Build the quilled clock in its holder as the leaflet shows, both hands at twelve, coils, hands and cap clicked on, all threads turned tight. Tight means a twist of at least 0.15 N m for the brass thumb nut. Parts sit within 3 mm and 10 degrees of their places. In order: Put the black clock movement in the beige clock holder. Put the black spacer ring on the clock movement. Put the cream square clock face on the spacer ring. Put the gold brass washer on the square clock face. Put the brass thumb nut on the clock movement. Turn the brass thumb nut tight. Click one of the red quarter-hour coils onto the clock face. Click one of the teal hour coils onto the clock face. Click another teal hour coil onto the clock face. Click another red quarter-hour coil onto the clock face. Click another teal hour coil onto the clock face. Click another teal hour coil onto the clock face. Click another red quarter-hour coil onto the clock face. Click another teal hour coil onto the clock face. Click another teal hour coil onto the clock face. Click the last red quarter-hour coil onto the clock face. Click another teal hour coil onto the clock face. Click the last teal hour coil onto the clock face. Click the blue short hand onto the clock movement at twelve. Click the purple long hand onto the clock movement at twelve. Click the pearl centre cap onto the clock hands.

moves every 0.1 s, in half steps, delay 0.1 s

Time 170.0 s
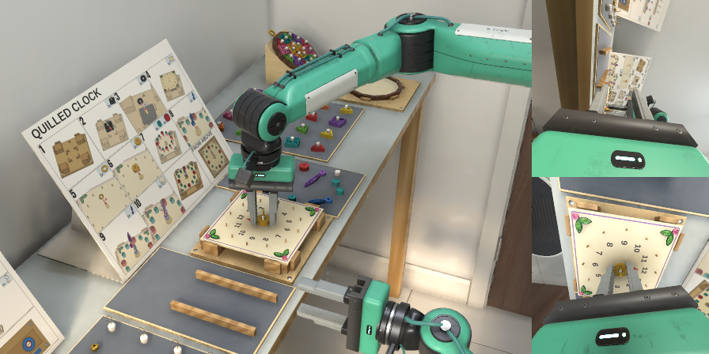C533 R492684489500600499405500532024e565623549 L506678436409500542500400499044e582701327

R504498503500608500500
R504498503500608500500
R505498502500608500500e496502496
R504498500500608500500
R504498500500610500500
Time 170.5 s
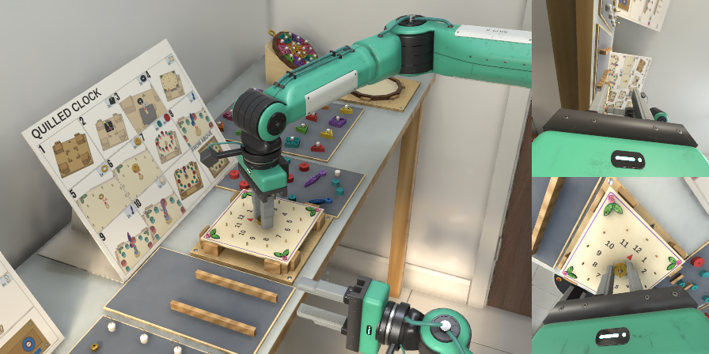C533 R492684490500600500480500598024e565624549 L506678436409500542500400499044e582701327

R504498500500608500500e499502498
R504498500499608498500
R504498500499606498500
R504498500500606500500
R504498500500608500500e499504498
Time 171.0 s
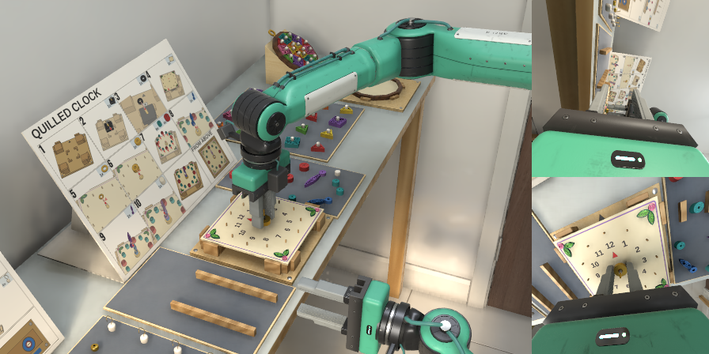C533 R492684490500600499574500567024e566626549 L506678436409500542500400499044e582701327

R504500500500608500500
R504500500500610500500
R504500498500608500500e498506496
R502498499500608500500
R502498499500590500500
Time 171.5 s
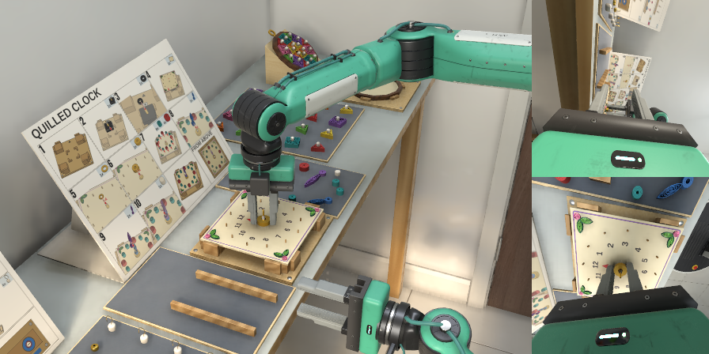C533 R492684490500600499595500470024e566627549 L506678436409500542500400499044e582701327

R502498499500558500500
R504498498500528500510
hold
R503498501
R501498502500500500500
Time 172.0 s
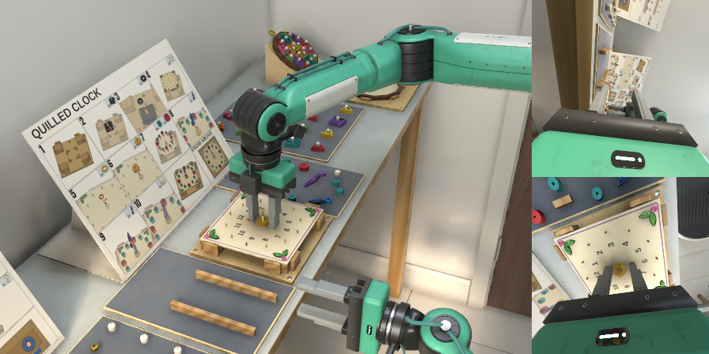C533 R493684489500600499583499445034e566628548 L506678436409500542500400499044e582701327

R501498502500486500500e496492497
R503498501500460500500
R504498500500430500500
R503498501500404500500
R502498499500390500500e496490497
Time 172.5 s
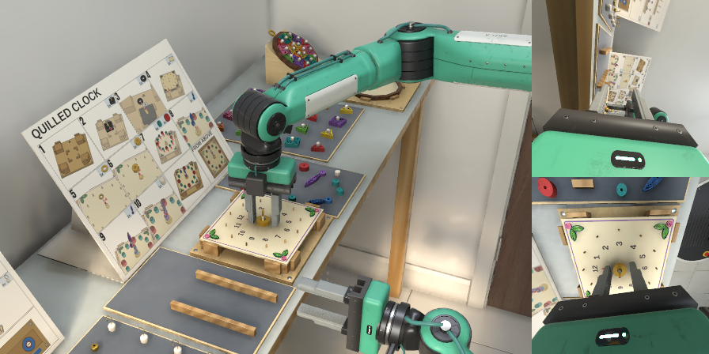C533 R493684490500600500600500492034e566627549 L506678436409500542500400499044e582701327

R502498499500386500500
R503498501500386500500
R503498501499386498500e500494500
R501498502500386500500
R500496500500384500500
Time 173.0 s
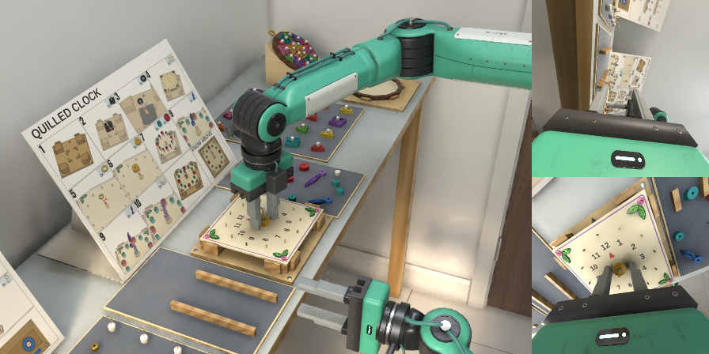C533 R492684490500600500552500586034e565625549 L506678436409500542500400499044e582701327

R502498499499386498500e499494498
R503498501499386498500
R503498501500386500500
R503498501500386500500e500494500
R503498501500386500500
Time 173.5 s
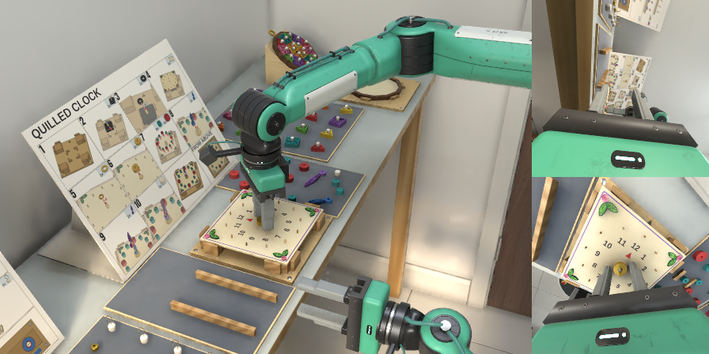C533 R493684490500600500447501585034e565623549 L506678436409500542500400499044e582701327

R502498499500386500500
R502498499500404500500e499498498
R503498501500442500500
R503498501500472500500
R503498501500490500500
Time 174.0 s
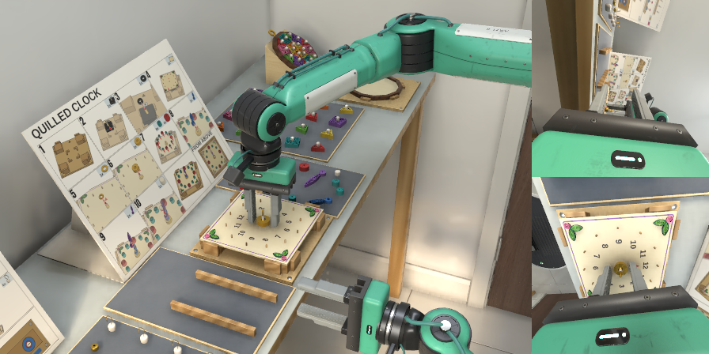C533 R493684490501600500404501528034e565623549 L506678436409500542500400499044e582701327

hold
hold
hold
R502498499500500500466
hold
hold
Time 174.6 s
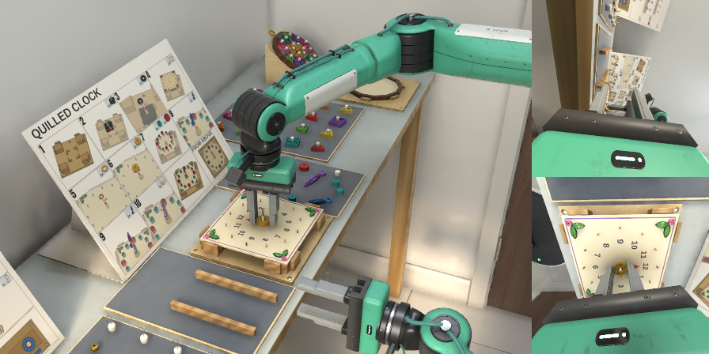C533 R492684490501600500404501527024e565623549 L506678436409500542500400499044e582701327

hold
R503498501500516500500
R503498501501542502500
R503498501501566502500e500500500
R503498501498582501500
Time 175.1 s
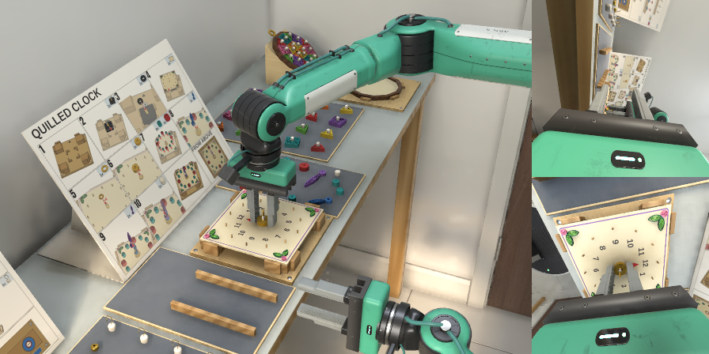C533 R493684490500600500416500554024e565623549 L506678436409500542500400499044e582701327

R503500501500592500500
R503498501500596500500e499502498
R503498501500596500500
R503500501501596502500
R503498501501596502500e499506498
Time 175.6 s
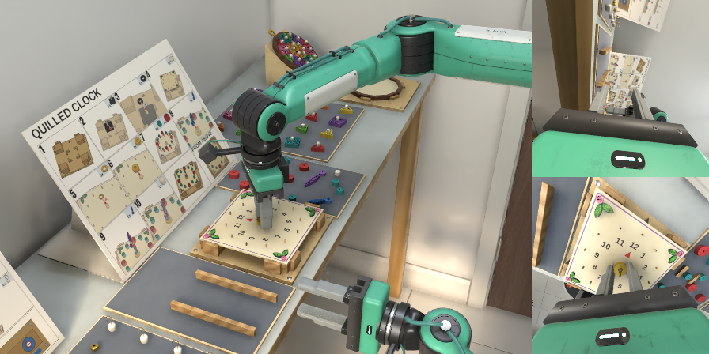C533 R493684490500600499491501600024e565624549 L506678436409500542500400499044e582701327

R503498501500596500500
R503500501500596500500e499504498
R503500501500596500500
R503498501502598499500
R503498501500598500500e499504498
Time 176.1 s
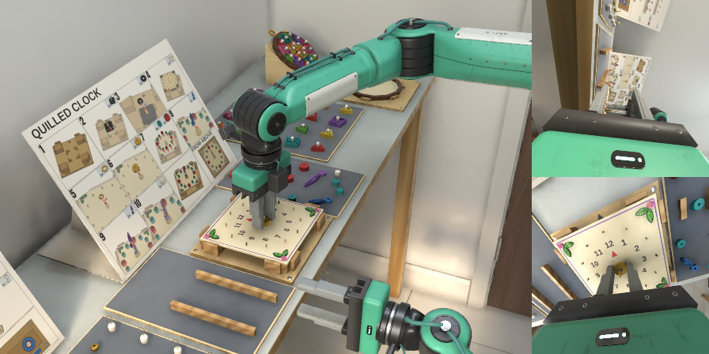C533 R492684489500600499575500567024e565626549 L506678436409500542500400499044e582701327

R503498501500580500500
R504498503500554500500
R504498503500528500500
hold
hold
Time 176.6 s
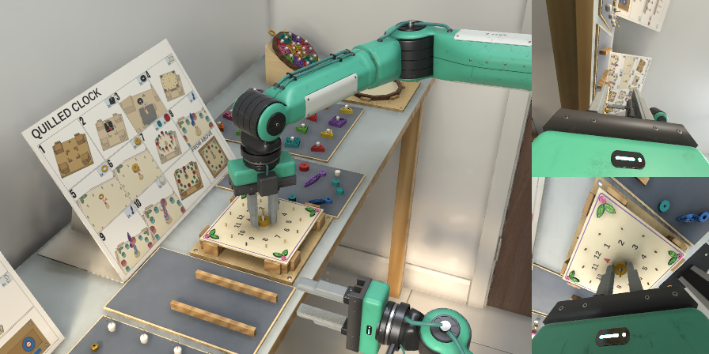C533 R492684489500600499596500528024e566626549 L506678436409500542500400499044e582701327

R503498501502512499500
R503498501502524499500
R503498501500534500500
R504498503500542500500e500498500
R504498503500534500500
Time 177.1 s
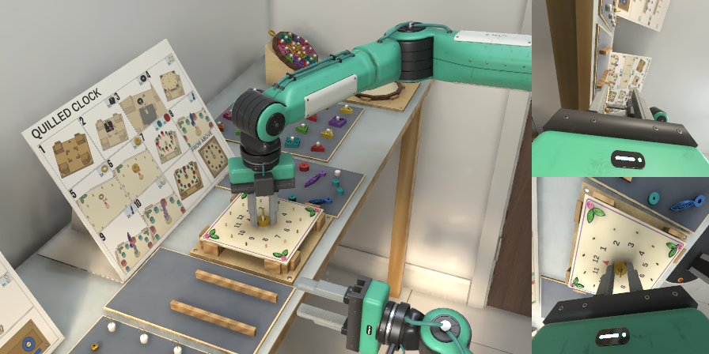C533 R492684490500600499600500504024e565626549 L506678436409500542500400499044e582701327

R504498500500522500500
R504498500500512500500
hold
R503498501500502500500
hold
hold
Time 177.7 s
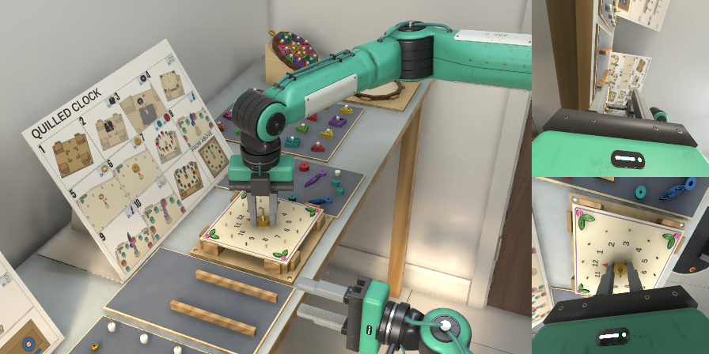C533 R492684490500600499600500494024e565626549 L506678436409500542500400499044e582701327

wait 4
R504498500500516500500
R504498500500532500500
R504498503500546500500
R504498503500554500500
R504498500500544500500e500498500
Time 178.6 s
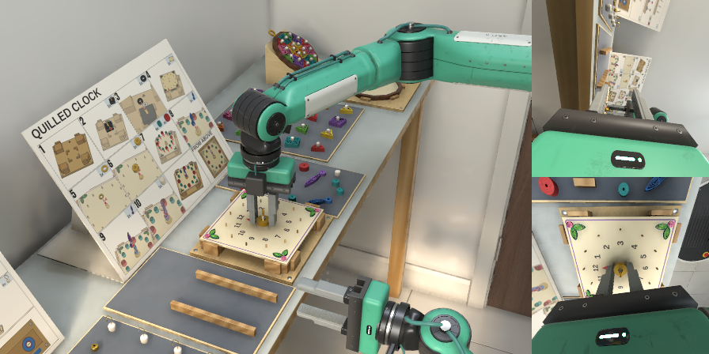C533 R492684490500600499593500463024e566628549 L506678436409500542500400499044e582701327

R504498498500530500500
R504498498500516500500
hold
hold
R504498500500502500510
hold
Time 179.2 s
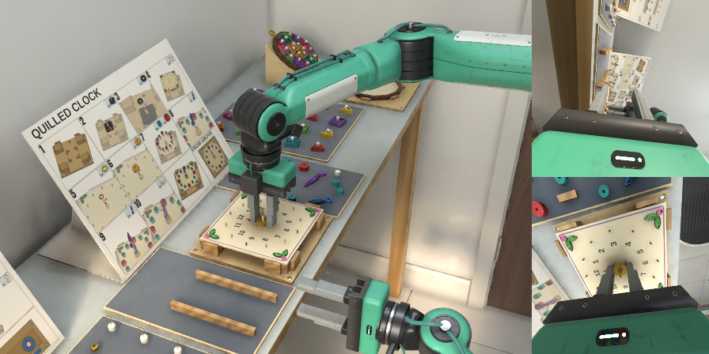C533 R492684490500600500587500451024e566627549 L506678436409500542500400499044e582701327

hold
hold
R501496502
R500482500
R502466499
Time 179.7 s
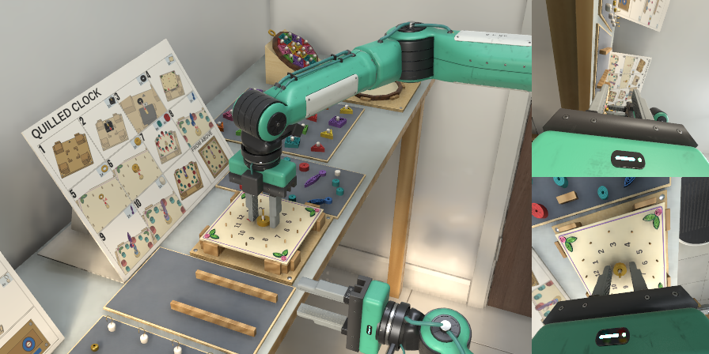C533 R493683490500600500587500450034e566626549 L506678436409500542500400499044e582701327

R502454499
R501450506500496500500
R495462527500484500500
R489474555500468500494
R480486586500446500500
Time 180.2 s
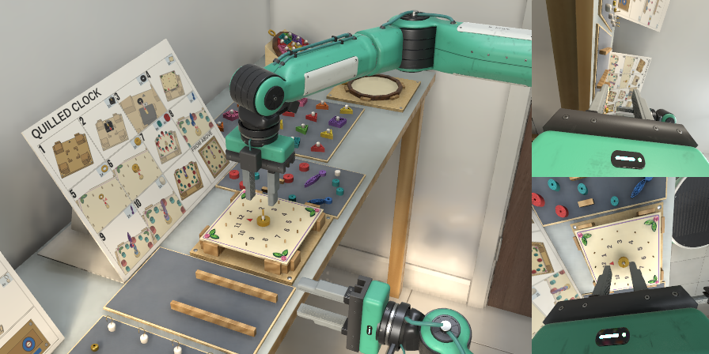C533 R491672496500600500593500462029e567621551 L506678436409500542500400499044e582701327

R474496609500430500500e523488529
R472502619501422502500
R473506612501420502500
R479530588500422500500
R486552561501424502500
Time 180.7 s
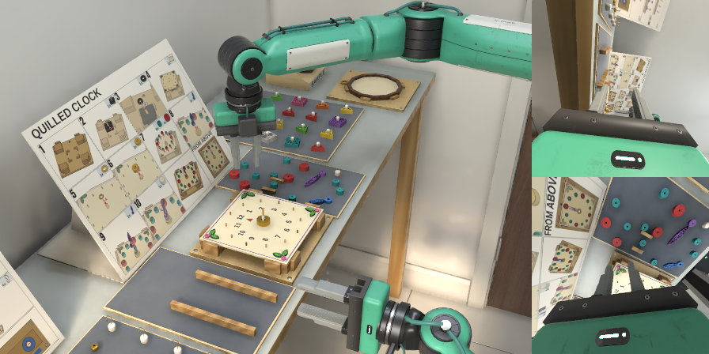C533 R483675525500600499594501533028e572621557 L506678436409500542500400499044e582700327

R495550530501432502500
R499534507501444502500e496512496
R501522497500466500500
R504512498500488500500
hold
